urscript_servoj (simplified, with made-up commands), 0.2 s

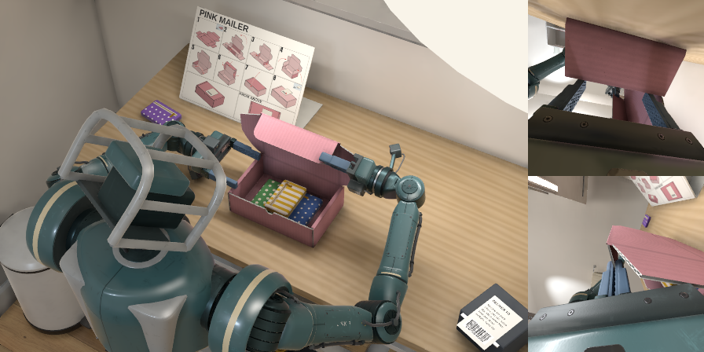R joints 45 27 -26 74 124 -76 -8, 544 -90 954, 0 100 0, 44 0 -90, 2. L joints 42 40 -49 72 142 -68 87, 512 116 841, 1 -100 -8, 100 1 0, 96. Torso joints 291. Base. Camera -612 -713 2340, 56 38 -74, 52 -85 -5
right: servoj([0.7779, 0.4659, -0.4467, 1.2861, 2.1617, -1.3199, -0.1426])
right: rq_move(251)
left: servoj([0.7404, 0.6910, -0.8467, 1.2615, 2.4835, -1.1931, 1.5114])
left: rq_move(33)
set_torso([0.291])
set_base([0.000, 0.000, 0.0000])

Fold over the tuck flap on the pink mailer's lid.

right: servoj([0.7991, 0.4013, -0.4127, 1.1651, 2.0961, -1.3995, -0.6435])
right: rq_move(254)
left: servoj([0.7376, 0.6899, -0.8596, 1.2530, 2.4609, -1.1889, 1.5039])
set_base([0.000, 0.000, 0.0001])
